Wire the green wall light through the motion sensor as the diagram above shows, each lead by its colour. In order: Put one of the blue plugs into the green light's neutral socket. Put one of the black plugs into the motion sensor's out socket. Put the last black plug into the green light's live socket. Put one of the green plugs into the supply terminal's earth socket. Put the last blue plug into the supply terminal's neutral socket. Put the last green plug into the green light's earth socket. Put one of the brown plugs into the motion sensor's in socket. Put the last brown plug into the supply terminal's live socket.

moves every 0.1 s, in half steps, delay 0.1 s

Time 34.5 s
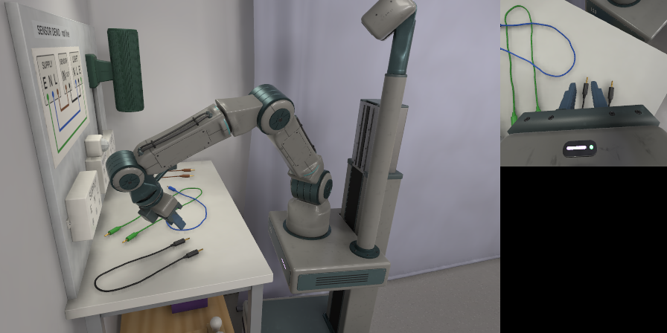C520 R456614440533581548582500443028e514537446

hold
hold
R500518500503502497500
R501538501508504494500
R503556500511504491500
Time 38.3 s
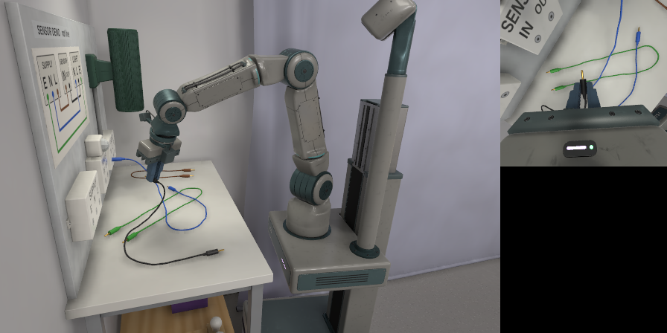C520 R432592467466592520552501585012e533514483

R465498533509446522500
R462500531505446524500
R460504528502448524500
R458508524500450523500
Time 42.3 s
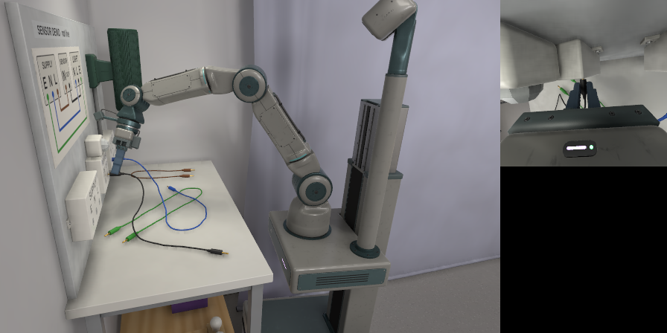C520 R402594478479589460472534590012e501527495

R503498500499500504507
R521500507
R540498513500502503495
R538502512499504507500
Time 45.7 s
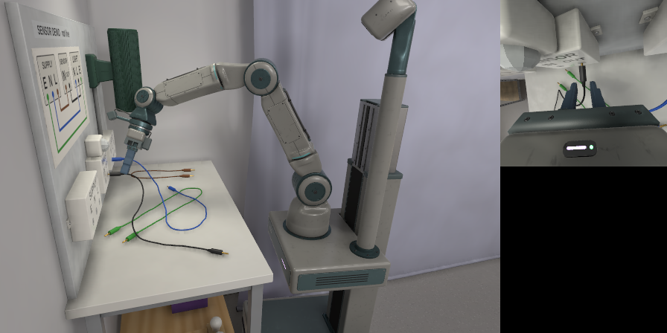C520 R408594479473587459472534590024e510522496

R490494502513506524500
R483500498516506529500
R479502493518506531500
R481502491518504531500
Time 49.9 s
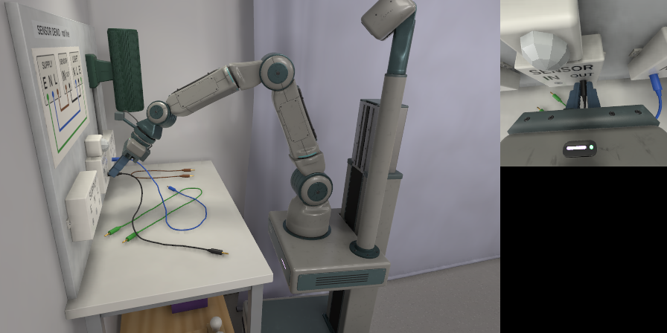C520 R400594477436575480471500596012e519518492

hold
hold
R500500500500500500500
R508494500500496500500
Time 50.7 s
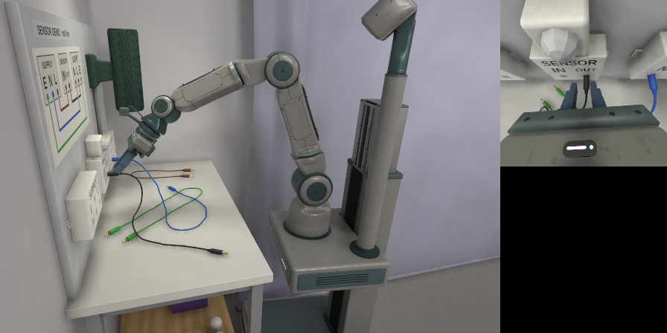C520 R405590476440575474460500592025e523516494

R556464473505448491500
R557470466507444490500
R556474465508442491500
R556478462508442491500
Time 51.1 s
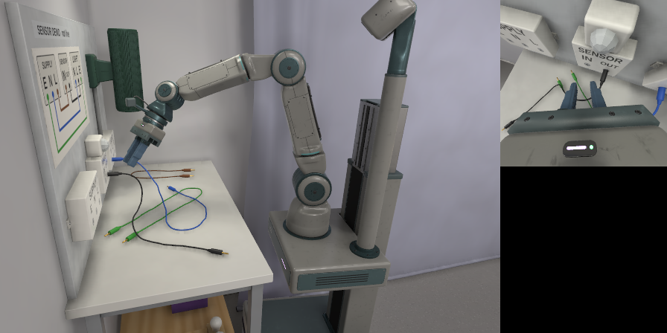C520 R416583471456580459431499572025e528515497

R556482462510444493500
R557490461508444494500
R559492459508442497500
R557496461507442496500
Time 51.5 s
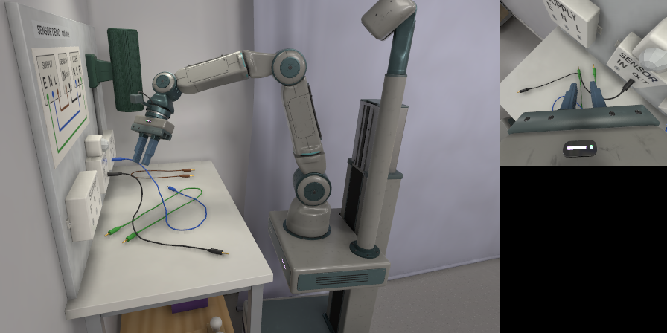C520 R428580463477584451408499540025e528515497

R557500461506442497500
R561506459504442498500
R564510459504442501500
R566516460503442500500
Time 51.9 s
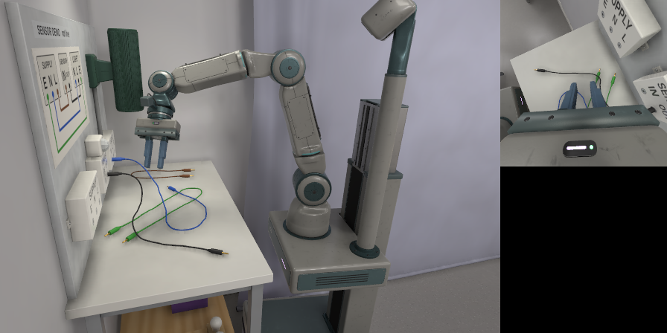C520 R440580455499586449400499501025e527515496

R566520460501442499500
R567526462500442497500
R568532460499442499500
R570538462496442499500
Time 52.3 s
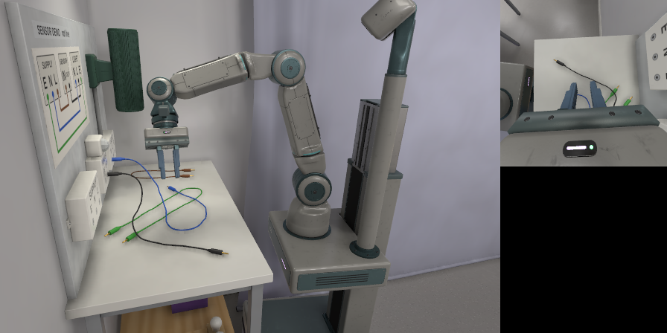C520 R453585448519587454408499461025e526515495

R570544462494442494500
R570550462493444493500
R569556463493444493500
R566562466494444492500
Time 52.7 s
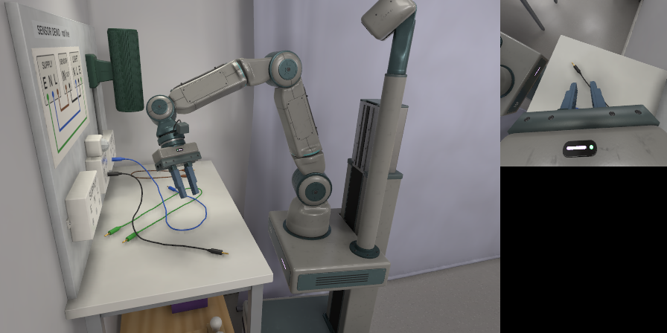C520 R467594440538584461430499429025e523516493

R562566468494444489500
R556568470494450486500
R545564476495458487500
R532554484496466490500
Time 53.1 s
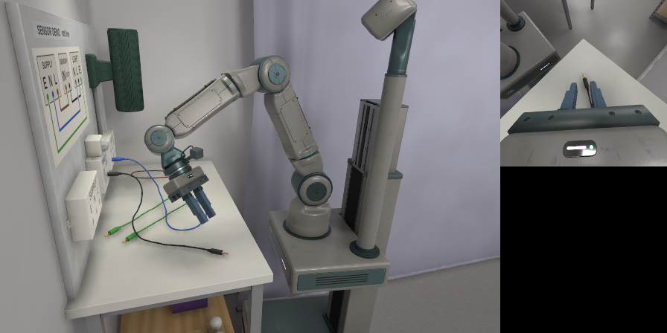C520 R479607433557579475460500408025e514520489

R521542490497476492500
R514526494498486496500e480514483
R506512497500494497500e494506489
hold
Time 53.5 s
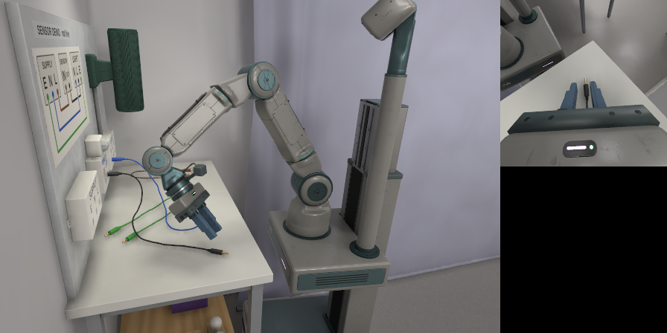C520 R483615431564575483475500403025e507524486

hold
hold
R503516497497500494500
R504534496495502487500
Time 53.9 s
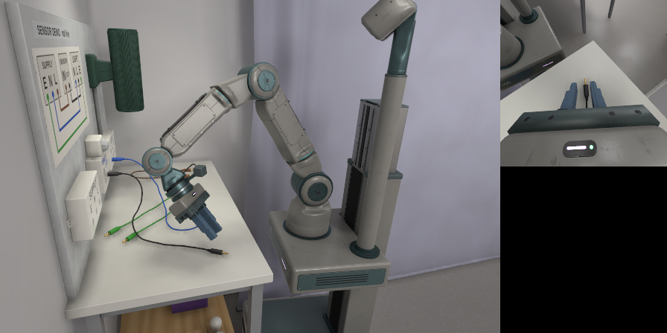C520 R483615431564575483475500403025e507525485

R503550494495502482500
R503554494495500482500
R501546496497500486500
R501534499
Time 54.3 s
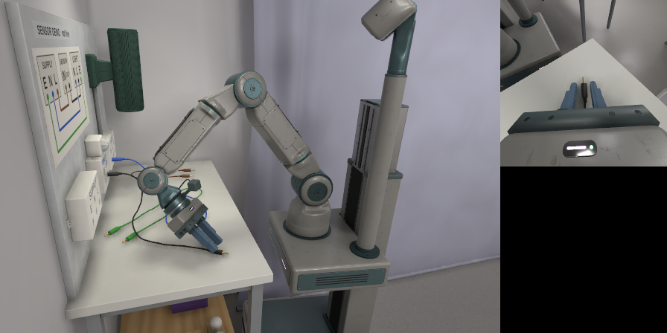C520 R484624430572566481475500403025e498530484

R500516500499500499500
hold
R501508501500500500500
hold
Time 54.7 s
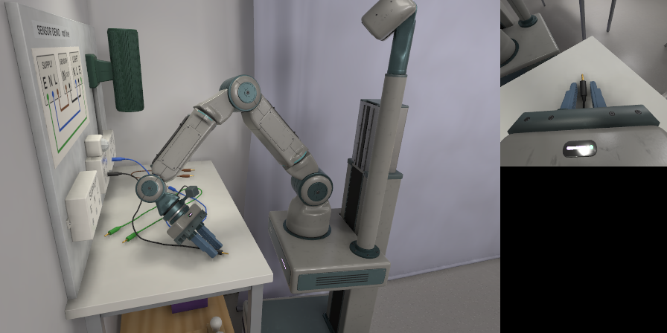C520 R483627430574564480474499403025e494533484

hold
R500504500
R499500501501500501475
hold
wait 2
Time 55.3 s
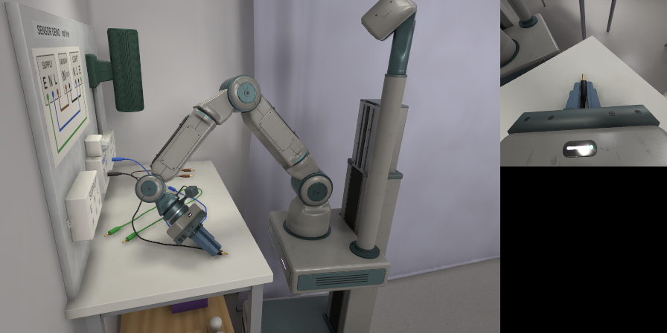C520 R483627430574565480474500403012e494533484

R500496500
R499480501502506507500
R496460504505514513500
R489440514505526518500
R478432526506536520500
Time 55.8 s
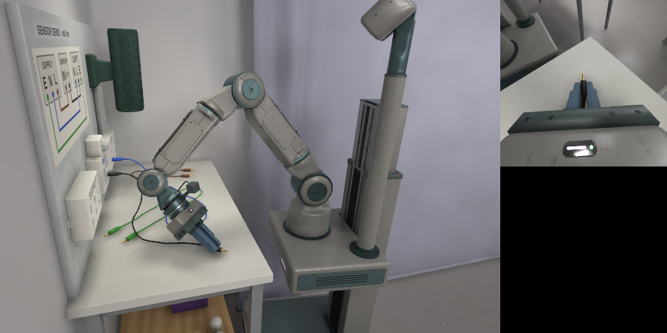C520 R483623430570568478470500405012e499530485

R465430539506546520500
R457432550506550520500
R450438558505554515500
R445444563505556513500
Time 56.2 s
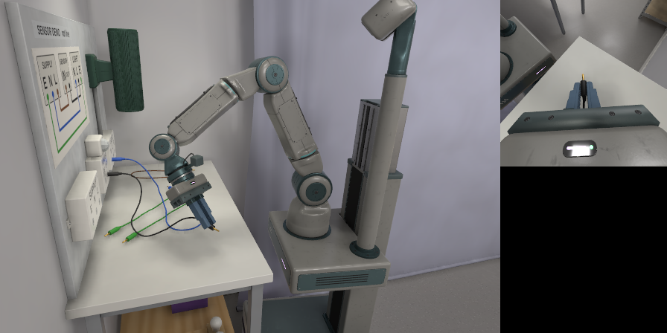C520 R477610437551578464444498417012e516519491

R441454568504558510500
R439458569503558508500
R438460574502558507500
R435462576502558507500
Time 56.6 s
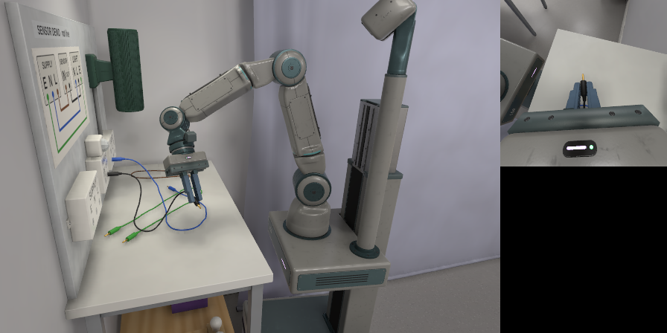C520 R465599451528582450417495445012e528515496

R432466579499558507500
R432468582497558506500
R433470585496558504500
R431472586494558506500
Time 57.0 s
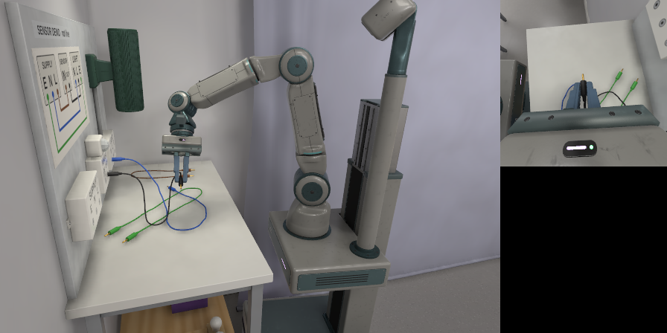C520 R452592466502582443402491482012e534513499

R431476589493556507500
R430476591493556507500
R430478591490558507500
R430482591490558510500
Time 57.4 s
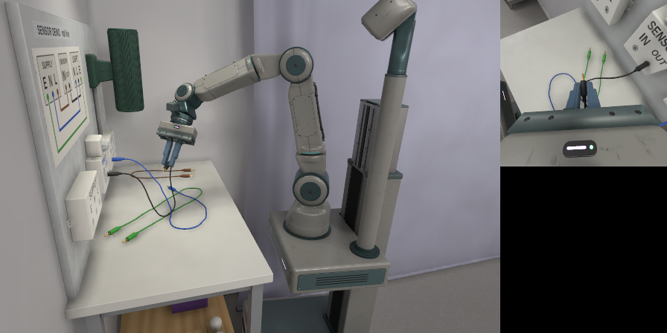C520 R439587484477579444403487521012e535513501

R428488592492558511500
R426490592490556513500
R424498588492556514500
R423504587493556516500
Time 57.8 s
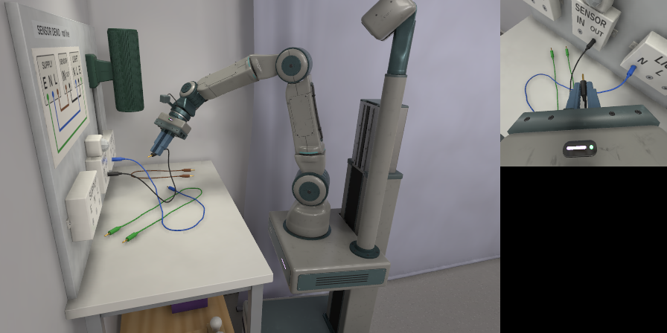C520 R424584502451573453420484558012e533514504

R421516580496556516500
R418526571499554516500
R423538554502548513500
R433542535504540510500
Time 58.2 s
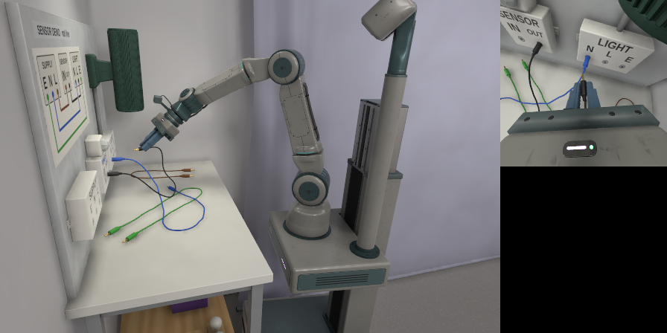C520 R408587519429565473450480584012e527515506

R449540518503530506500
R466532506503520503500
R483520500
R494506497501502501500
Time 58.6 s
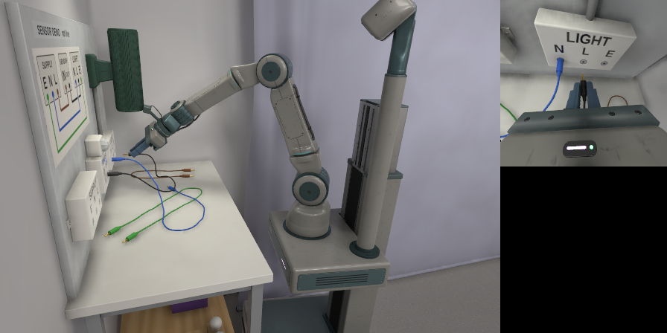C520 R397594524422562491471476593012e519518507

hold
hold
hold
hold
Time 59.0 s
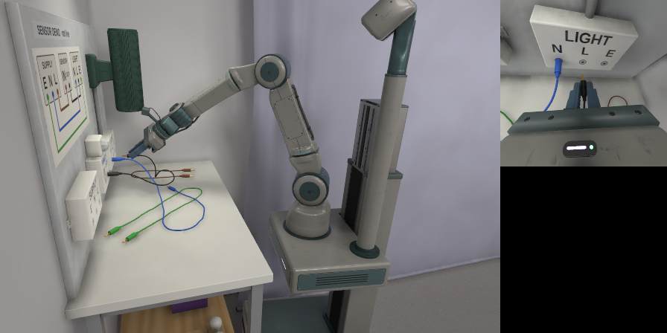C520 R397595524422562492472476593012e518518507

hold
hold
hold
hold
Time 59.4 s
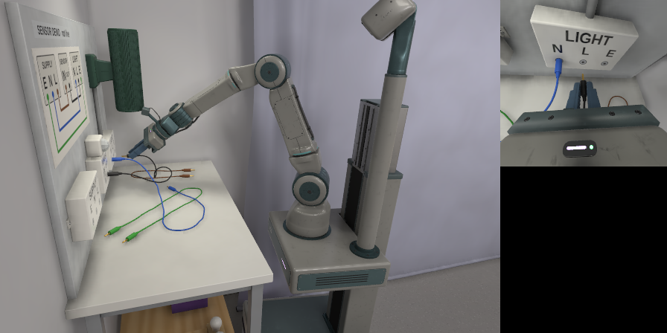C520 R397595524422562492472476593012e518518507

hold
hold
hold
hold
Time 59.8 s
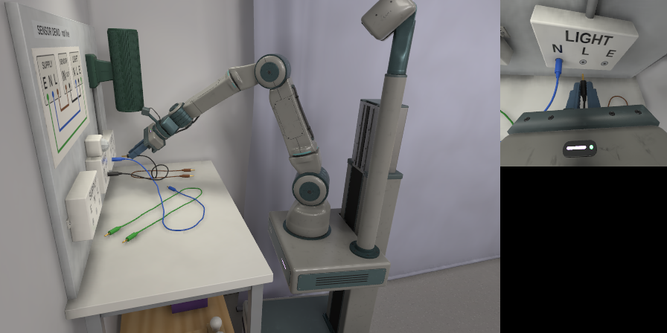C520 R397595524422562492472476593012e518518507

hold
hold
hold
hold
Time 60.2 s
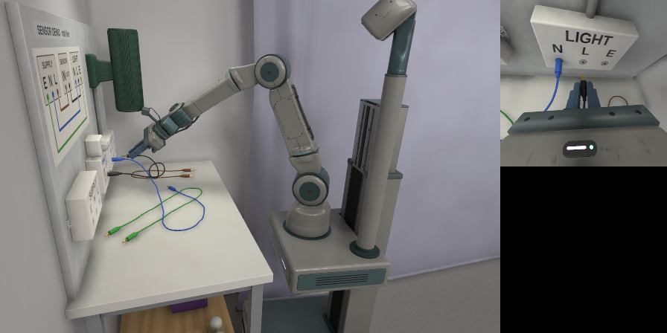C520 R397595524422562492472476593012e518518507

hold
hold
hold
R489496497
R479490496501500499500
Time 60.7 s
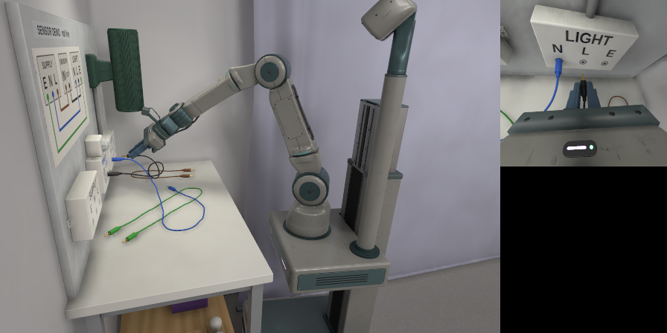C520 R397595524422562492472476593012e518518507

R473490494
R474492495501502499500
R477496495
R480498495500500500500
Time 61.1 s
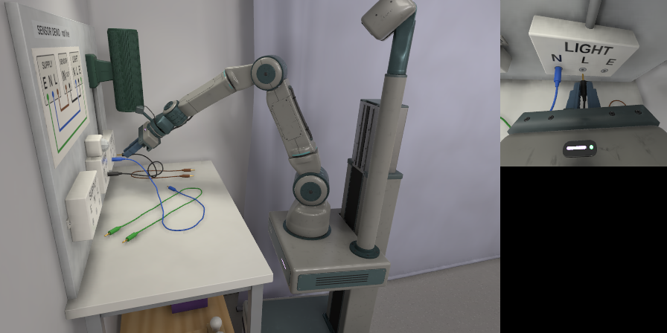C520 R392593523422563493472475593012e515520505

R483498495
R483498495
R481500493
R480500492
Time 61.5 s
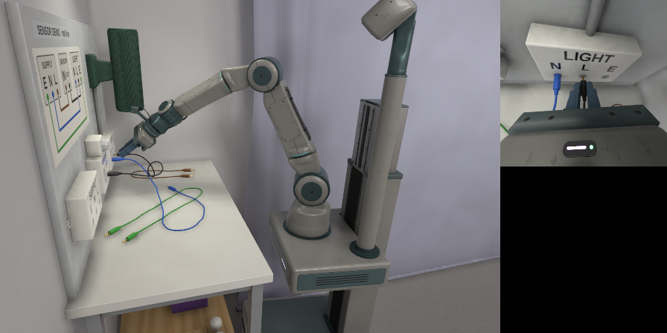C520 R389593522423563493471475593012e512521505

R479500491500500503500
R476502488
R476502488499498504500
R474502486
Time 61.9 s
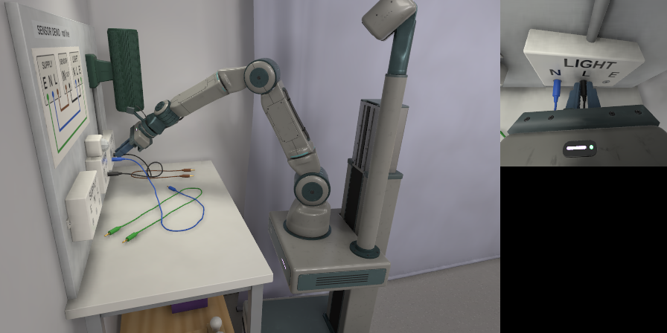C520 R386593521423563493472475593012e510522504

R471502484
R470502485
R477500489
R487500493499500501500
